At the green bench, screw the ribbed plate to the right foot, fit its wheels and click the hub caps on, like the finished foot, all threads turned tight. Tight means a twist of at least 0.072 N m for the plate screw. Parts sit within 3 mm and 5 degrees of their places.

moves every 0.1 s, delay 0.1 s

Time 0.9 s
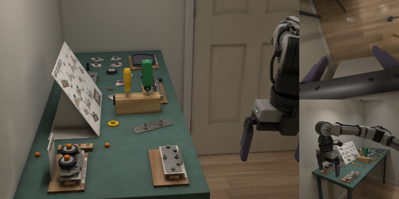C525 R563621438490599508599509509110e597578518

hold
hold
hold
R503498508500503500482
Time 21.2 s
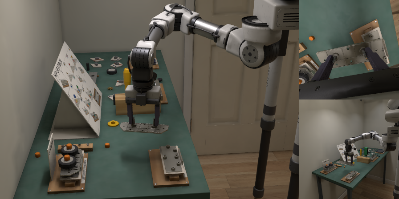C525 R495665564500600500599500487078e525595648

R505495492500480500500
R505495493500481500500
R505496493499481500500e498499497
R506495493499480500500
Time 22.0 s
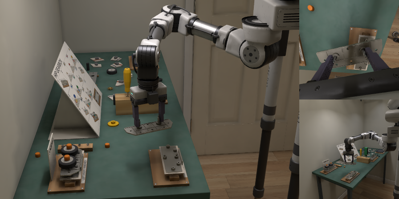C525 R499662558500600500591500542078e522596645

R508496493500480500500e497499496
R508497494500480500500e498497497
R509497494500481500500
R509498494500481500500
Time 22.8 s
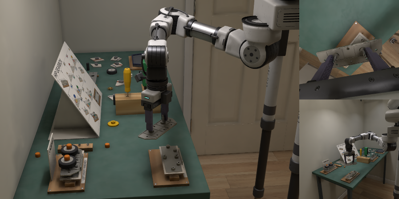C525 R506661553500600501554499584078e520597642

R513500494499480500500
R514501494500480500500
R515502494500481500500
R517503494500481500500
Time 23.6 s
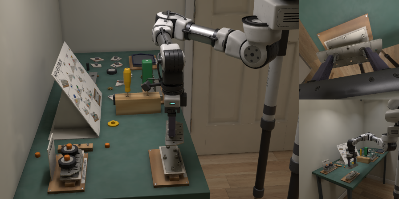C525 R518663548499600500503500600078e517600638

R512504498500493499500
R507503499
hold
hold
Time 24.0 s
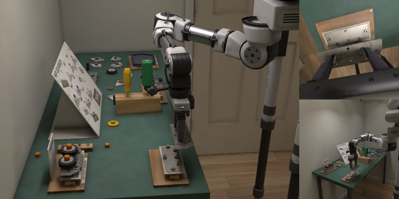C525 R523666547500600500492500600078e516601637

hold
R496503499
R492508499
R487514498
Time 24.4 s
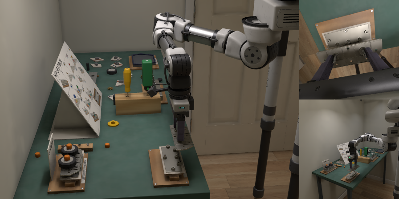C525 R522667547500600500493500600078e516601637

R485517498
R484518498
R487519499
R491517499
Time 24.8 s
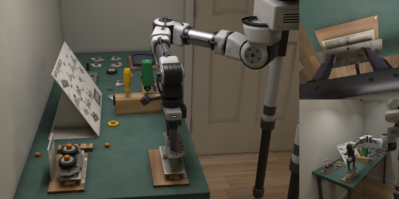C525 R516674546500600500493500600078e515605636

R496514499e498503496
R498509500e499502496
R500505500e500501500
hold
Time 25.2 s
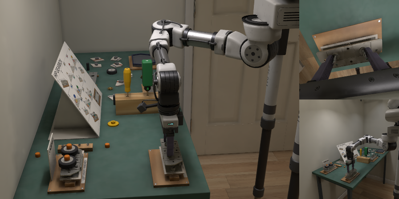C525 R514679546500600500493500600078e514607635

R500499500
hold
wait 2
R500500500
R500501500500499500500
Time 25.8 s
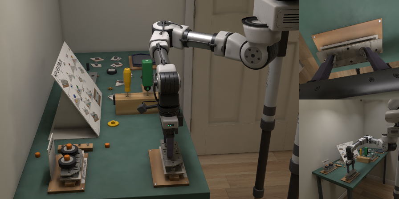C525 R514680546500600500493500600078e514608635

R499503500
R499503500
R500503500
R500503500
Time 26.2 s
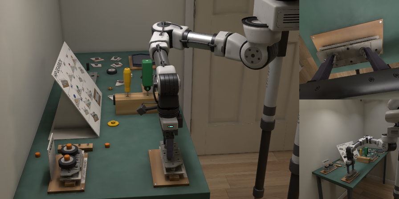C525 R514681546500600500492500600078e514609635

R501503500
R500504500
R500503500
R500503500
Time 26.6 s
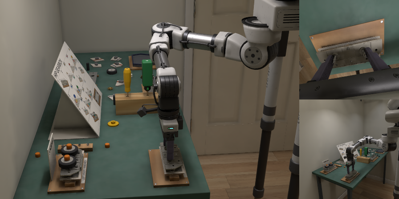C525 R514683546500600500492500600078e514610635

R500502500
hold
R500502500500500500500
hold
hold
R500499500
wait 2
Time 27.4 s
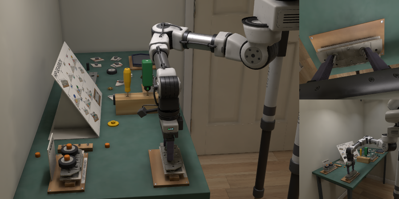C525 R514683546500600501492499600078e514610635

hold
R500500500500500500514
hold
hold
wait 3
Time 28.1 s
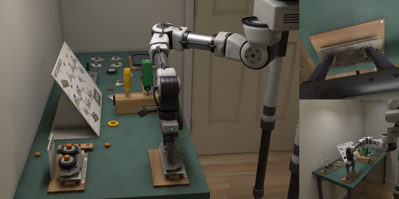C525 R514683546500600501492499600092e514610635

R500498500
R500493500
R498485501
R495476503
R486471507500499500500
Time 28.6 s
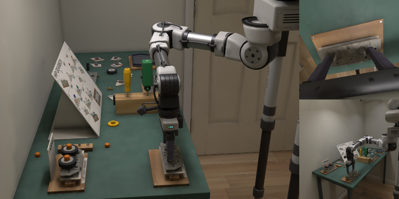C525 R514680546500600500492499600092e514609635

R472472514500497500500
R459478520500496500460e510489514
R453486523500494500460e510492515
R451495524500493500460e507499510
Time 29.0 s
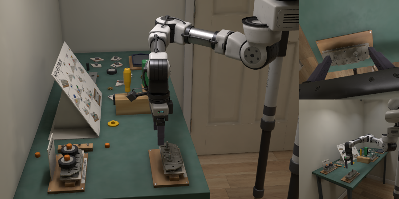C525 R504670551500600500488499599092e518604640

R450504524500492500460e505504508
R451512524500492500460
R452517524500492500464
R453519523500492500500
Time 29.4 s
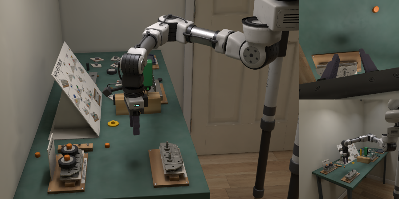C525 R484670561500600500478500598042e520605643

R453521522500492501500e498512498
R454523522500492501500e496512495
R455524522500493501500e494511492
R458523520500494501500
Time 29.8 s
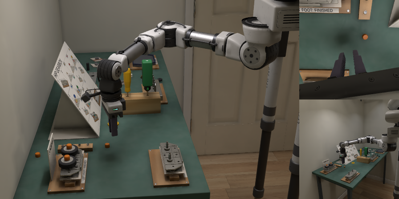C525 R465678570500600500467500594020e519611642

R464519517500495501500
R471513514
R479509510500498500500
R487505506
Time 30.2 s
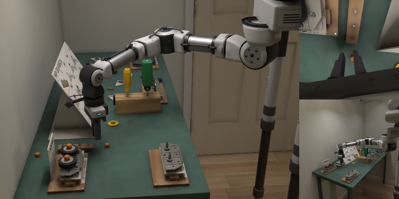C525 R451686577500600500461500592020e516615639

R494502502
hold
R500500500
hold
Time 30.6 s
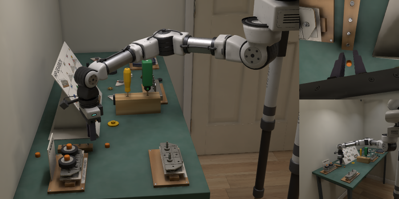C525 R447687579500600500460500592020e515617637

hold
R495500497
R488501495
R488507494
R493515497e497506492
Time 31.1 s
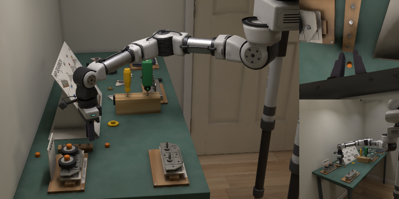C525 R445687578500600500460500592020e514617635

R497516499e499506496
R499512501e499503498
hold
R500501500
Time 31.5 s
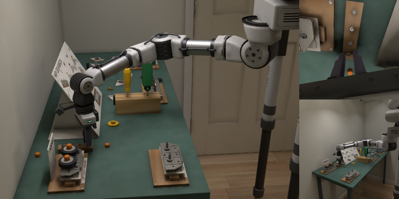C525 R443693578500600500460500592020e513619632

R500500500
R500500500500500500480
hold
hold
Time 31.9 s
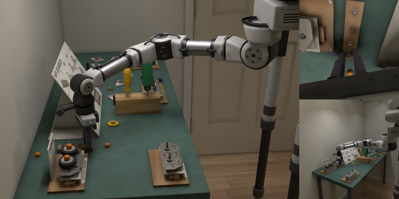C525 R443693578500600500460500592018e513619632

hold
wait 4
R500493500
R502485499
R513480498500499501500
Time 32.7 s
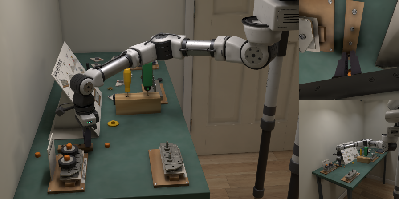C525 R443692577500600500460500592008e513619633

R527479495500497500500
R540477493500494500500
R548476491500491499500e514483524
R553477491500489500500e515482523
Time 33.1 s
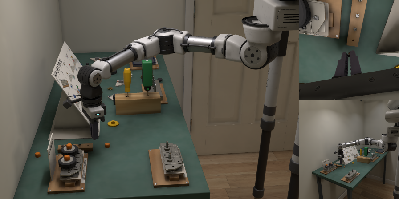C525 R452684576500600500456500590008e517615639

R555480490500487499500e515483521
R557484490500486499500e515489520
R557487490500485499500e513491516
R557491489500485499500e512492515
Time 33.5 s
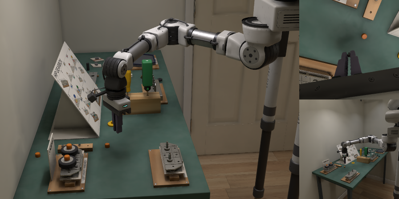C525 R474676572499600500442499581008e523608648

R558496489500485499500
R558502489500486499500
R555506490500488499500e505503507
R547511491500491499500e502503504
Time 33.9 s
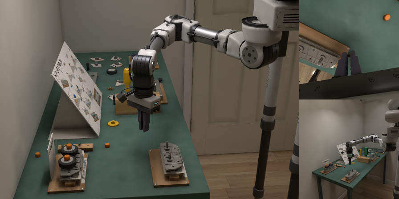C525 R497674567499600500426499568008e527607652

R538512493500494499500e500504501
R527511495500496499500e499505499
R518508496
R509504498
